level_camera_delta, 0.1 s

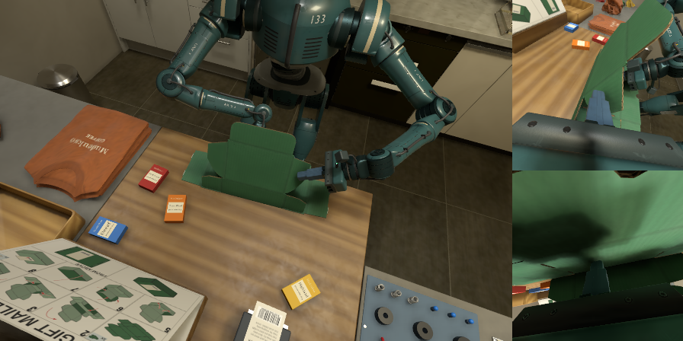R 16 776 488, -18 65 -74, 97 0 -24, 0. L 169 652 409, -85 52 12, 15 1 99, 0. Base. Camera 1594, 4 84 54, 100 -5 0

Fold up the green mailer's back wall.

R499511502503500500500 L508523535501499502500
